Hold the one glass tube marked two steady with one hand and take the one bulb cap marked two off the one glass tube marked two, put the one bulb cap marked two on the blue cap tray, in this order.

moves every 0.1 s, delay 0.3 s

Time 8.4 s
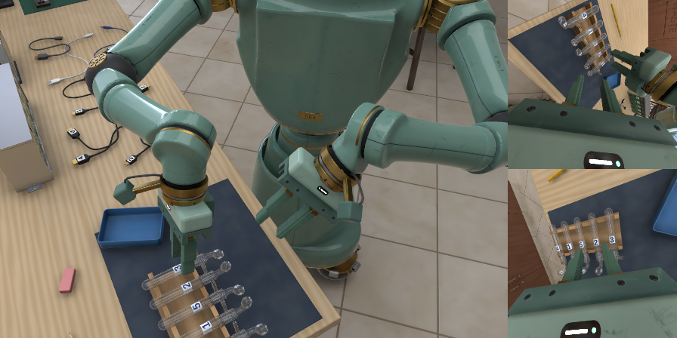C549 R476660332490593466452526584031e440625408 L509648340439577484421442520028e607626371

R500501501 L494518499506494497500
L497510500503497498500
hold
L500499501
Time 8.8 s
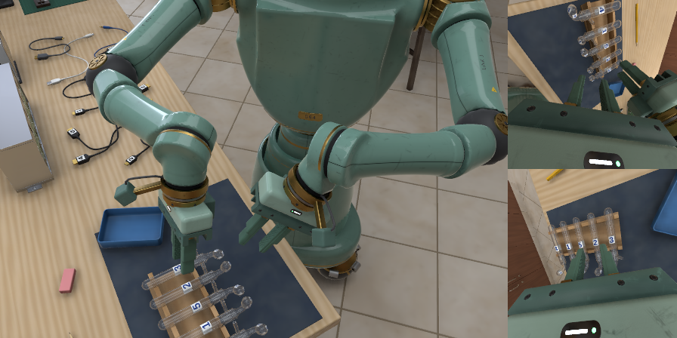C549 R476660332490593466452526584028e440625408 L504657338448585488415448502028e598626371

hold
hold
hold
hold
hold
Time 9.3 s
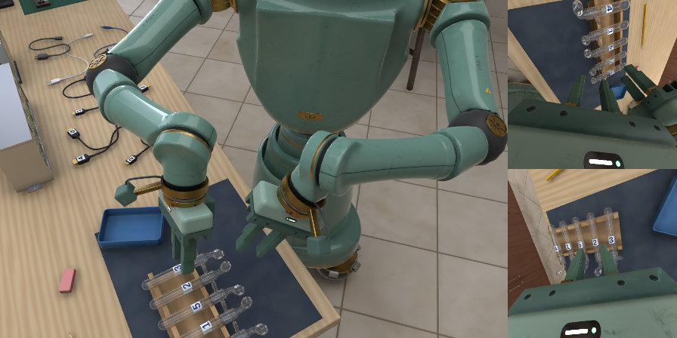C549 R476661332490593466452526584028e440625408 L503658338449585489414449500028e597626372

hold
R498506498 L497503501
R495514495500501500500 L494508502
R493520493 L491512502499500500500
R492523492499501501500 L489515502
R494523493 L489515502
R497520494 L491513502499500499500
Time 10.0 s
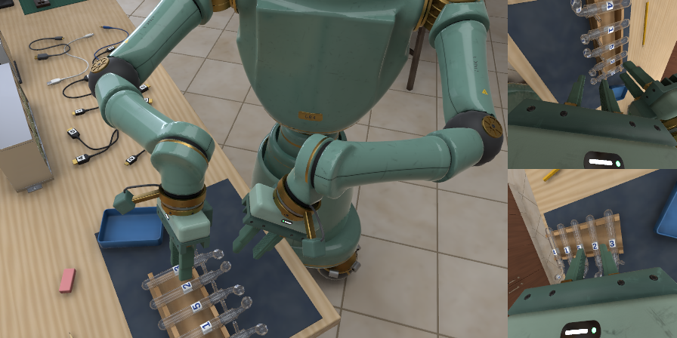C549 R474666330490594466453526585028e441628409 L501662338449585488414449500028e595628372

R498515495 L493511500
R499511496 L494510500
R499509497 L495508499
R499507498 L496506499
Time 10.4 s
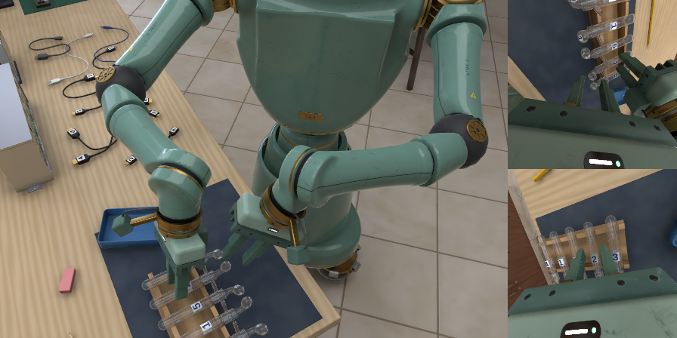C549 R472675327489593466453526585028e443632409 L496668338450586488414450501028e590630374

R500503499 L498503500
R500501500
hold
hold
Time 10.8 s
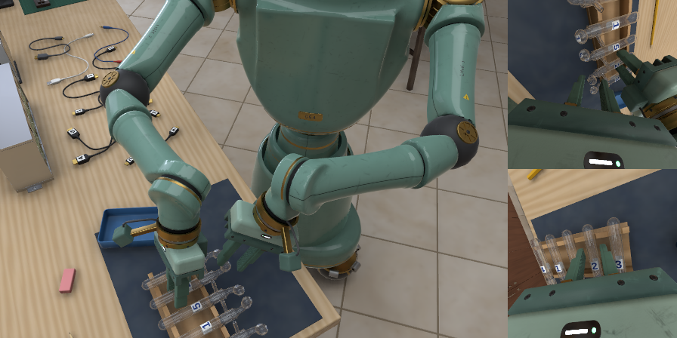C549 R471679325489593466453526585028e444633409 L495671338450586487414450501028e588632374

R500499500500500500472 L500500500
hold
hold
hold
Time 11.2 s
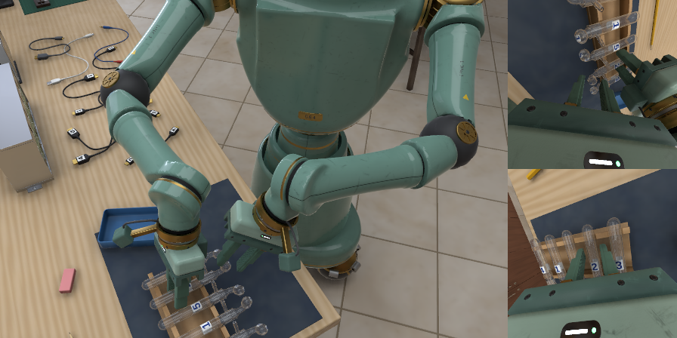C549 R471679325489593466453526585017e444633409 L495671338450586487414450501028e588632374

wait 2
L497504500499499500500
L494508500
R500499501 L494509500499500500500
L495507500
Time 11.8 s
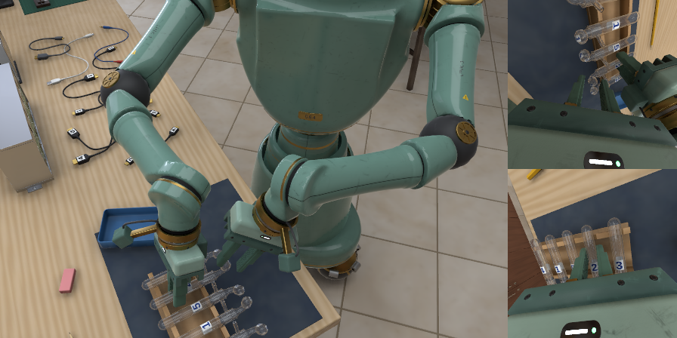C549 R471679325489593465453526585017e444633408 L494672338450586487414450501028e588632375

L497506499
L497504499
L498502500
hold
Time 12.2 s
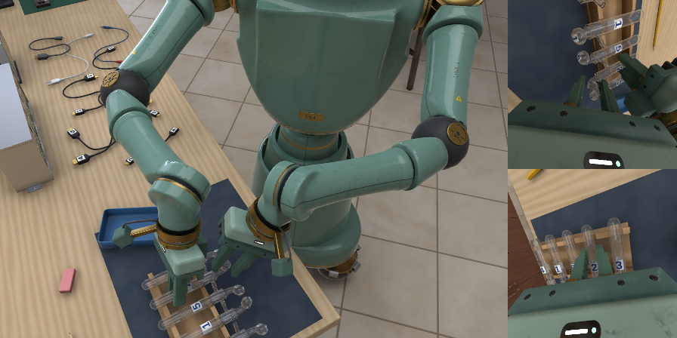C549 R471679325489593465453526585017e444633409 L492676337450585486414450501028e585633376

hold
L501499501500500500472
hold
hold
hold
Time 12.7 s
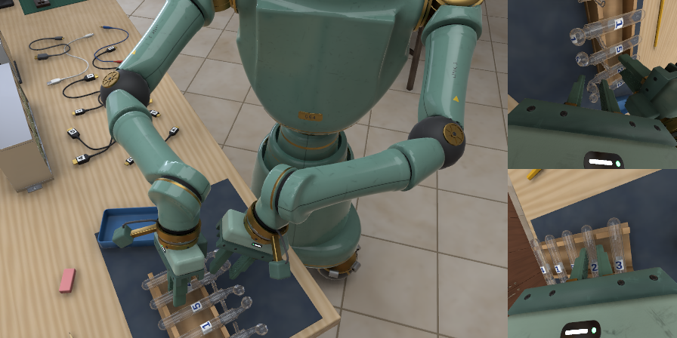C549 R471679325489593465453526585017e444633409 L491676337450585486414450501028e585634376

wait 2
L502500502
L504500503
L506500504
L508500505
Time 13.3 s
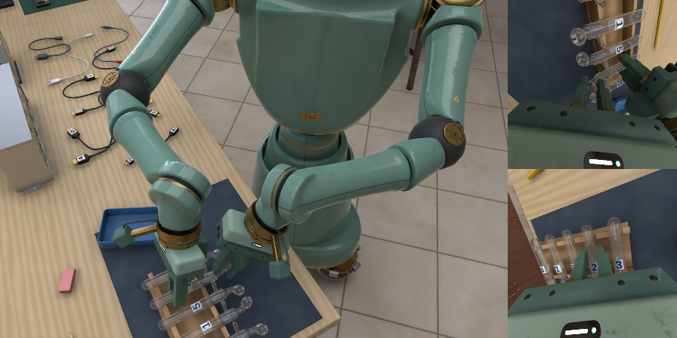C549 R472679325489593465453526585017e444633409 L491676337450585486414450501016e585634376

L511500507
L514500508
L517498510
L516495508
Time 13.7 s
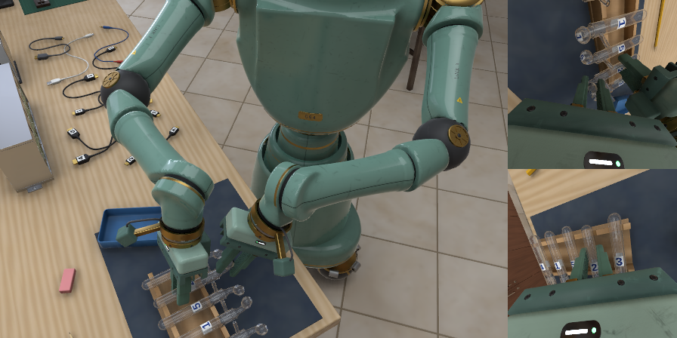C549 R473679326489593465453526584017e444633408 L493676338450585485414449501016e588635376

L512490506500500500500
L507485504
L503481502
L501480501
